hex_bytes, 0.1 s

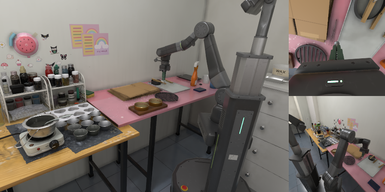R 182 411 1495, 0 100 1, 48 -1 88, 2. Base. Camera 1292, 2 36 93, 100 -5 0

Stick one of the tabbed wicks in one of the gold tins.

7F06A07E0802800761F98800800800
